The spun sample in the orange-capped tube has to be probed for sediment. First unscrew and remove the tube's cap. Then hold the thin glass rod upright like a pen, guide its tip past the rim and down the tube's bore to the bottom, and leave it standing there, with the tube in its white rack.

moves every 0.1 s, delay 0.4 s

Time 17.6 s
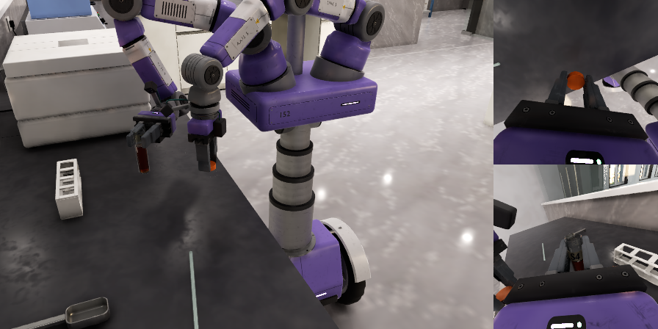C529 R428604469468500405405501532026e424533526 L476628469500600500539500592033e525532513

R459499512500519500500e500499508 L500520500499506500500
R459499513500519500500 L500515500500503500500
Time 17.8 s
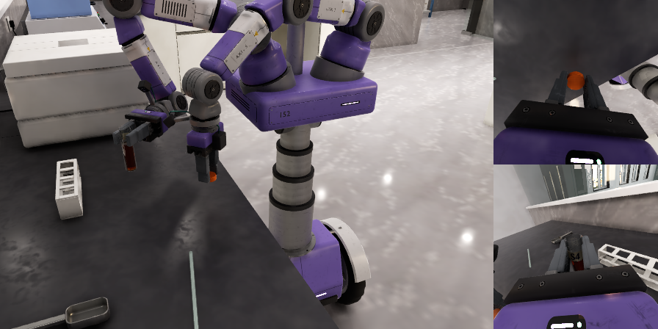C529 R422604471457500410410501543026e424533527 L476634469500600500547499588033e524538512

R459499514500519500500 L500511501500501500500
R460499513500519500500 L500506500
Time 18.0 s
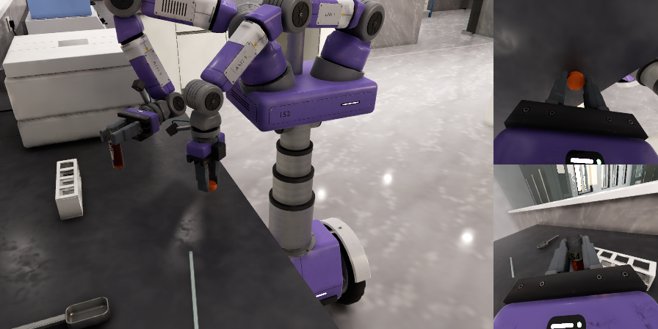C529 R413604473445500417417501555026e424532528 L476639470500600500554500584033e524541511

R461499513500519500500
R463499513500518500500
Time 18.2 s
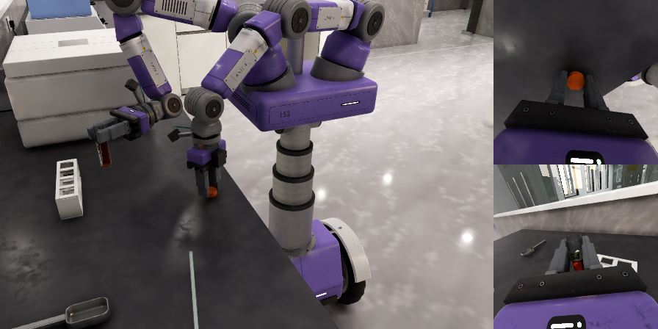C529 R404604476434500425425501566026e424532530 L476643470500600500556500583033e524544511

R466500511500516500500
R474503509500513500500
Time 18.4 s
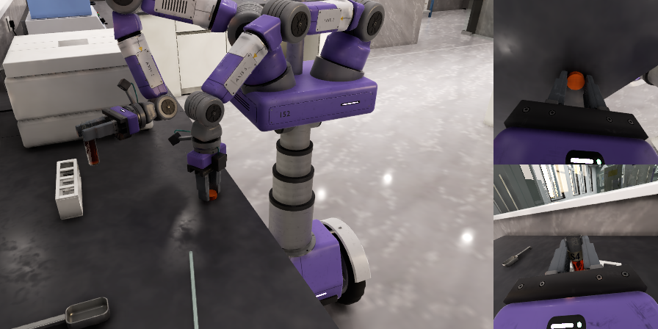C529 R395603479424500435435501576026e424531530 L476644470500600500557500582033e524545511

R482506506500509500500
R491508503501505500500
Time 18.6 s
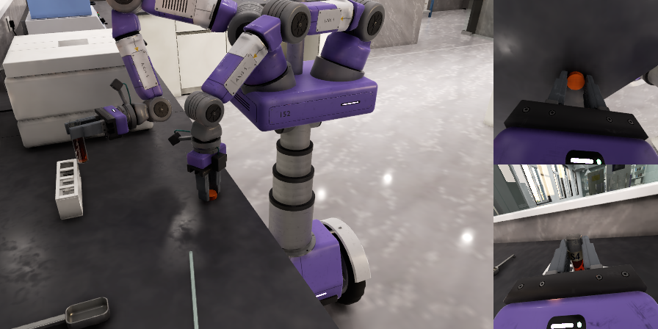C529 R387603482416500446446500584026e424531530 L476644470500600500557500582033e524545511

R497509501
R500509500
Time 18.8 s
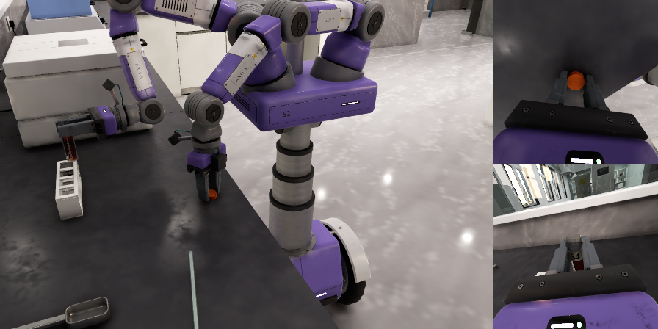C529 R381604484411500455455500589026e424532530 L476644470500600500557500582033e524545511

R500508500
R500505500
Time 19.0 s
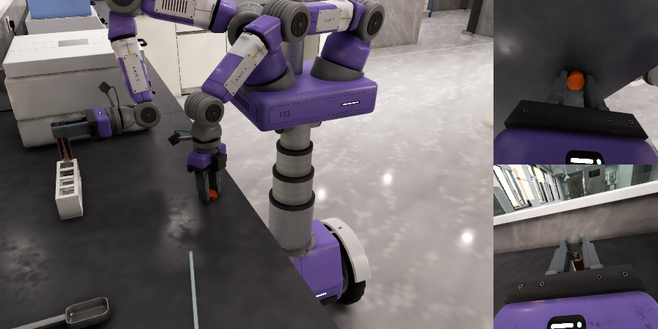C529 R378606484409500459459500591026e423534530 L476644470500600500557500582033e524545511

hold
R500500499
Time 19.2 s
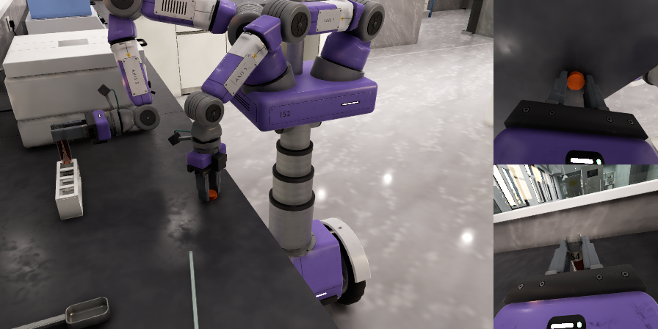C529 R378607484409500459459500591026e423536529 L476644470500600500557500583033e524545511

hold
hold
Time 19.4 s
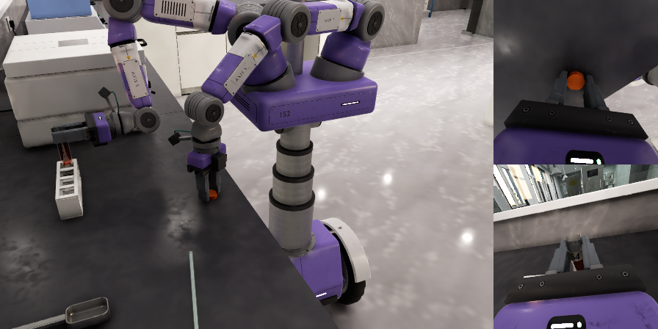C529 R378609485409500459459500591026e423537529 L476644470500600500557500583033e524545511

hold
R500508500 L500502500500500500517
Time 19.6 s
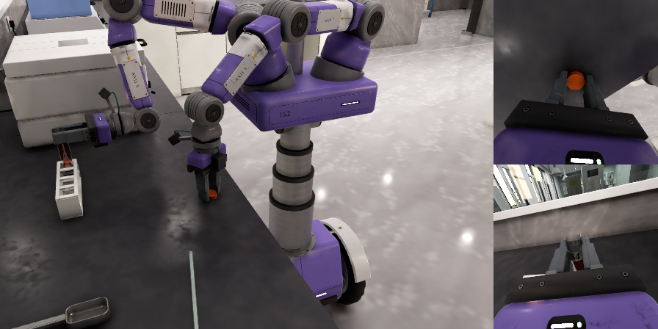C529 R378609485409500459459500591026e423537529 L476644470500600500557500583033e524545511

R500517500
R500522500
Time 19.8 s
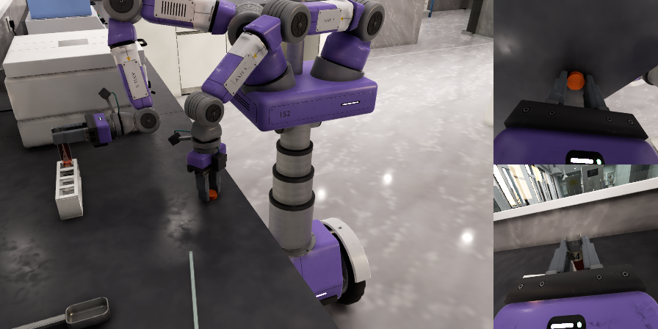C529 R378609484409500459459500591026e423537529 L476644470500600500557500583033e524545511

R500523500
R500521500
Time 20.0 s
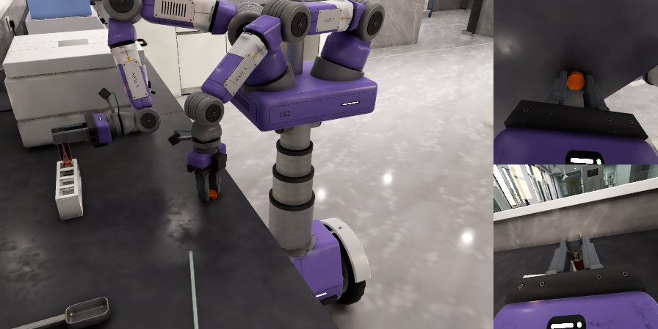C529 R378611484409500459459500591026e422538529 L476644470500600500557500582033e524545511

R500518500500500500526 L500498500
R500510500 L500490500
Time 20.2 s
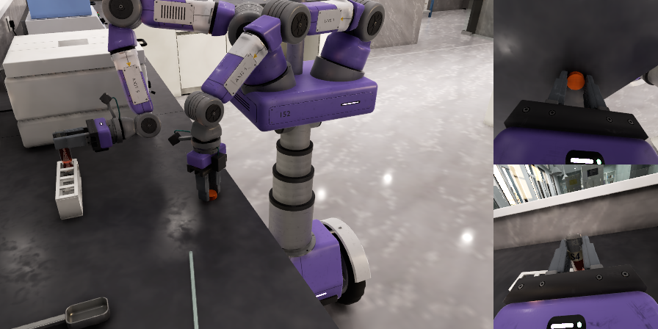C529 R378614484409500459459500591026e422543529 L476644470500600500557500582044e524545511

L502480500
R500501500500500499500 L509469497498501499500
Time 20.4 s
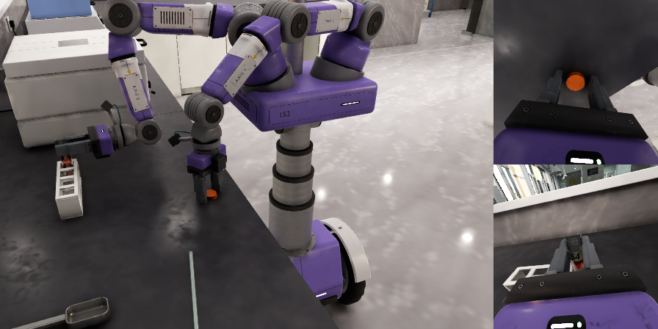C529 R378619484409500459459500591026e421548529 L476644470500600500557500582050e524546511

L520465495497504498500e513459499
L535470491496507497500
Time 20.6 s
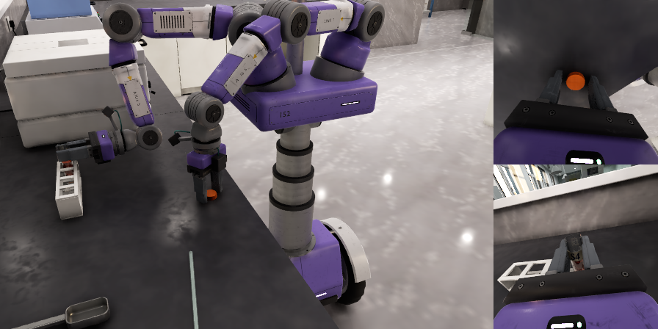C529 R378621484409499459459500591026e421550528 L476643470500600500557500582050e524544511

R502500501 L548479487495509497500
R510499504 L554484486493510496500
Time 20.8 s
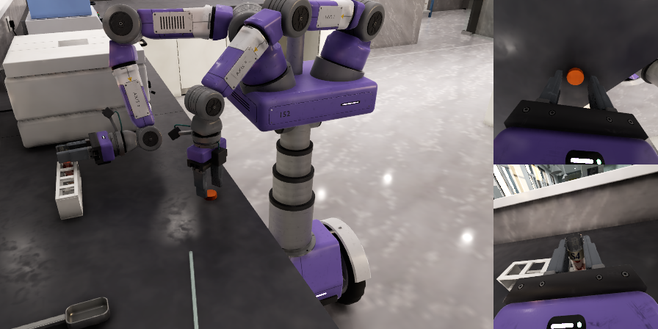C529 R378622484409500459459500591044e421550528 L477637469501600499557500582050e525538512

R519498508 L555485486493511495500
R531496513 L555485486493511495500
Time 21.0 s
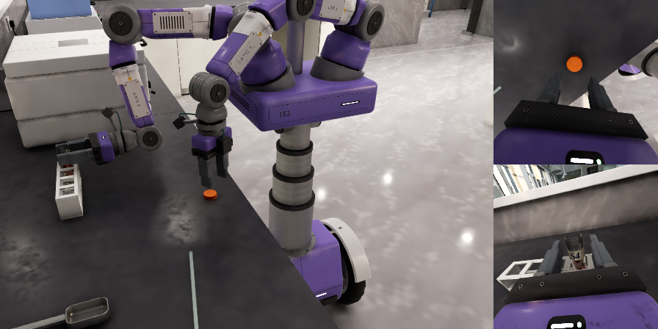C529 R378622484409500459459500591052e421550528 L484630468502600496561502579050e529528511

R540495512501498499500e500502506 L555485486493511495500
R542492496503493496500 L554484486494511495500
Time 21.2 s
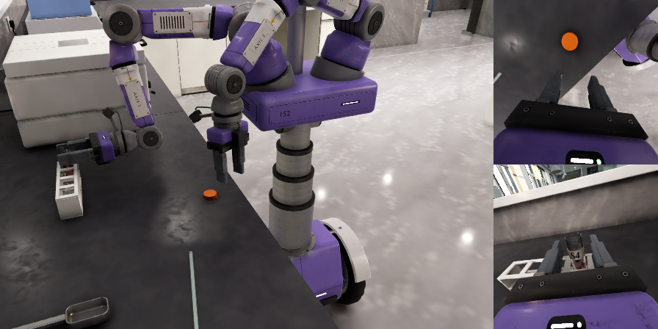C529 R380622485409500459459500591052e421550529 L496626464504599491567504574050e534520511

R539488479504488493497 L554484486494510496500
R535487467506485491500 L554485485493510496500
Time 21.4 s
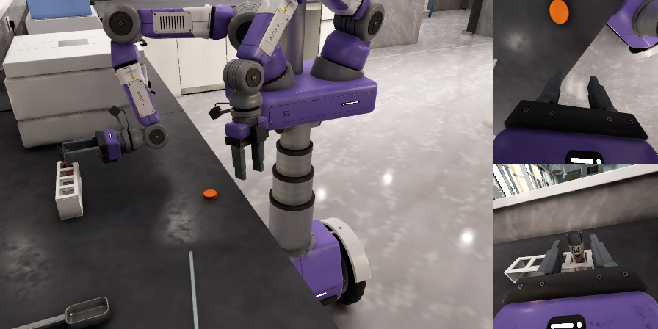C529 R386621488409500458458500591052e421550529 L507623462507599485573505568050e538513512

R533488463507484490500 L554485485493511495500
R532489463507484491500 L553484486493511495500
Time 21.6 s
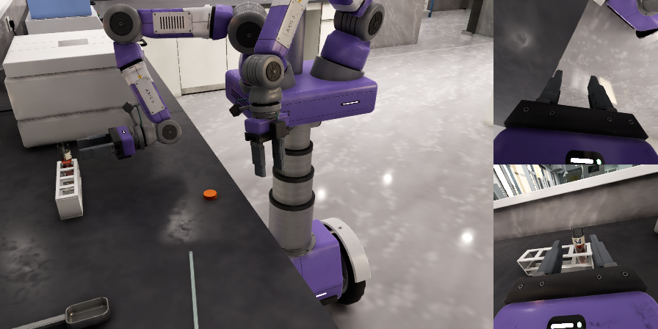C529 R395619488411504455455499589052e421549530 L519620459508598480579506561050e543507512

R532491463507484491500 L553484486493510496500
R532494463508484491500 L553484486493510496500
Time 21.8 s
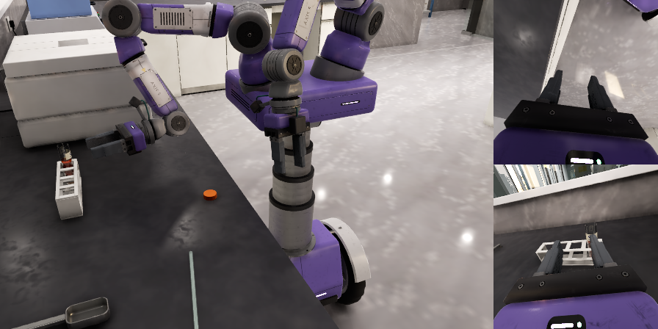C529 R403617481417511446445499584052e422543527 L531616456509596474583507555050e548502513

R532495464509484492500e514469486 L553484485493511495500
R532497465509484492500 L553484486493511495500
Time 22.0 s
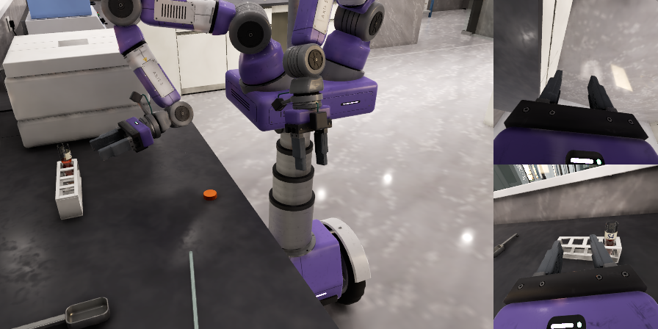C529 R410614473425520437436499577052e424535523 L542613453510594468588507547050e553499514

R532498466509484493496 L554484486493510495500
R533501465509484493500 L553484486493510496500
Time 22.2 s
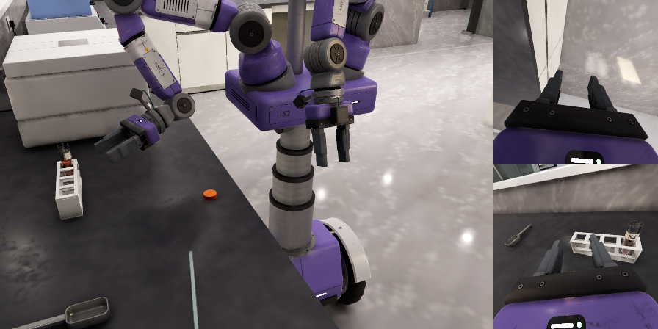C529 R417613466434528430427499569052e426528519 L554609450510592463591506540050e558495515

R534504465510484494500e520478476 L552485486494510496500
R533507466510485495500e528478463 L547486488494509496500
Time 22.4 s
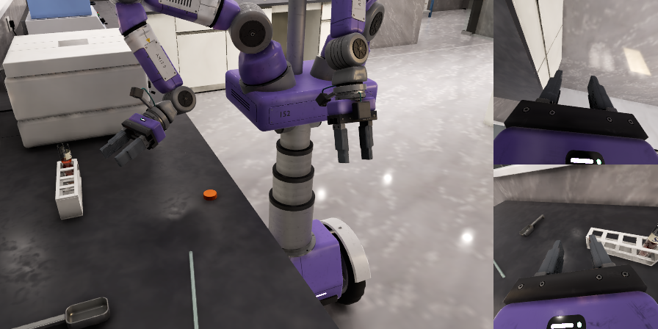C529 R424612458444537425420499559049e430522516 L565606447510590457595505532050e562493516

R531509468510485496500e532480460 L541488489495508496500
R531510468511485496500e529485468 L531490491496506497500
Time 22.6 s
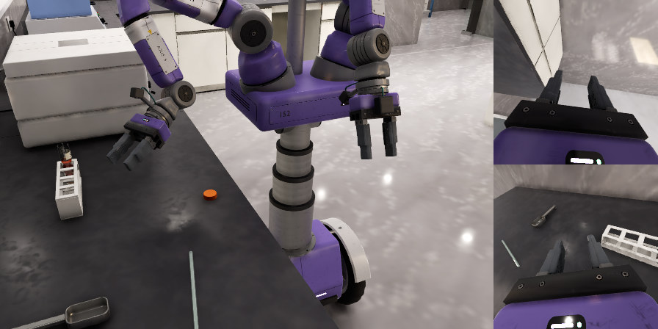C529 R431612451455544422413499549045e433517512 L576602444509587452597503525050e568491517

R531512468511485496497e523491475 L523492493497504498500
R532515467511485497500e519498476 L513496496498503499500
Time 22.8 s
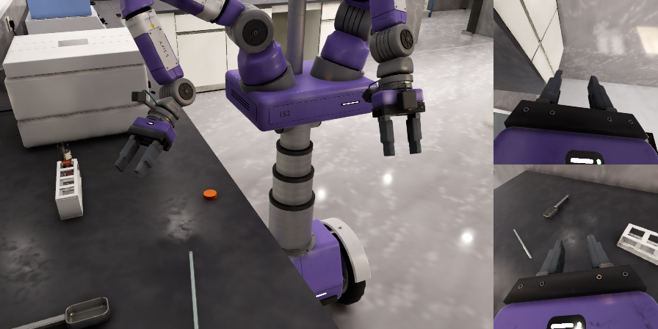C529 R438614443466551421408499539045e439512504 L587599441508585447598502518050e574490517

R533517467512484498496e517503476
R533519468512484499500e516506476
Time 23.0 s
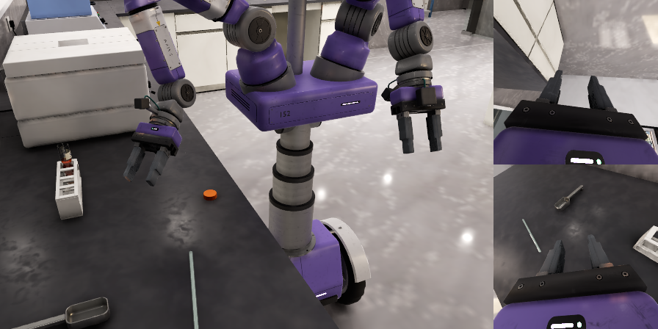C529 R445616436477558422404499528045e445509497 L594597439507583445599500513050e579490517

R532520469512484499500e519509473
R529520472511486500500e521510472
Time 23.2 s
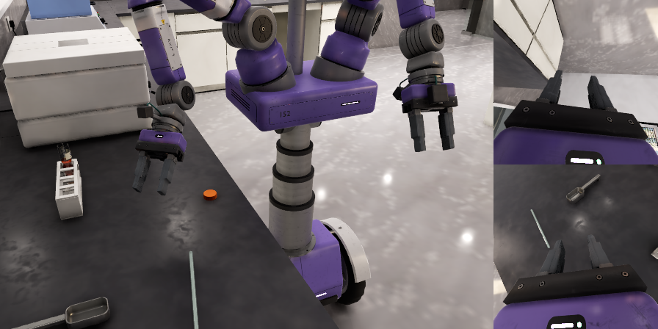C529 R451619430486565425402500518042e449509492 L597596438507582443599499510050e581490517

R526517475509487500500e520510475
R520514481507490500500e515509482 L500500500
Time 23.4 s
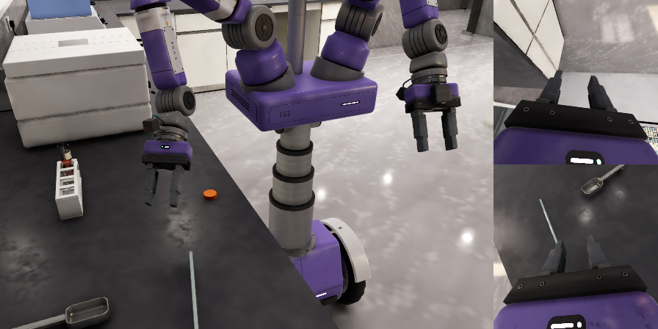C529 R459623422496571430400499506041e453510487 L597596438506582443600499510050e581490517

R513509487505493500500e510507488
R507504494503497500500e505504494
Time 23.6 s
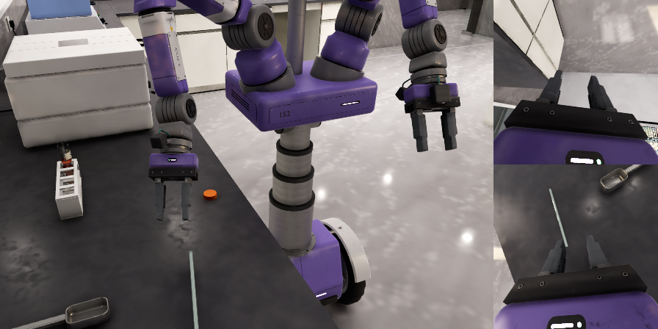C529 R465627416503577436400499494041e457512481 L597596438506582443600499510050e581490517

R502501498e502501498
hold
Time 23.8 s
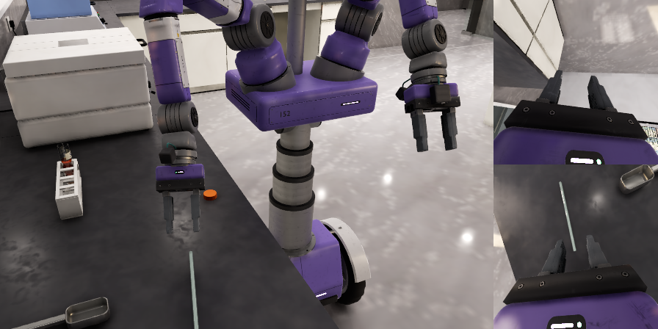C529 R470630412508580441401500486041e461515477 L597596438506582443600499510050e581490517

hold
R501507496500500500493
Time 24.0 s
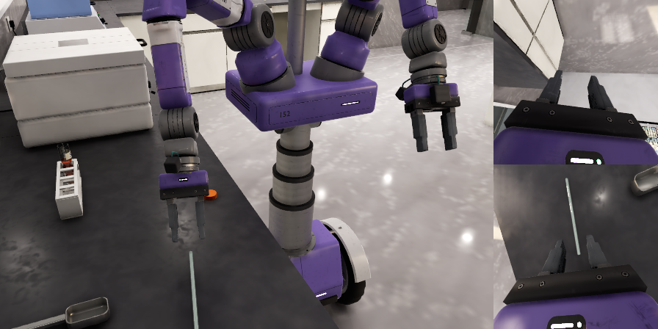C529 R471631410510582443401500484041e462515475 L597596438506582443599499510050e581489517

R501514492e505513489
R502519488e508517485
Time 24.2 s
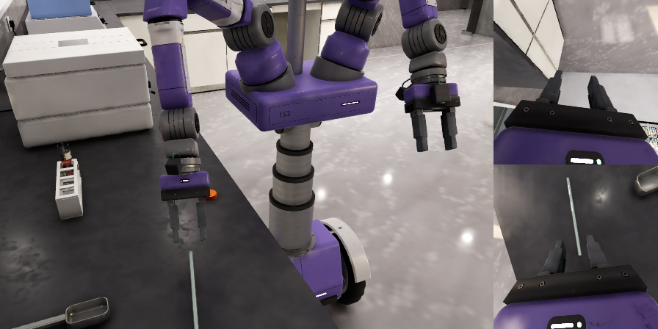C529 R471632410510582444401500484041e462516475 L597596438506582443599499510050e581490517

R502520487e509518485
R501517489e506516489
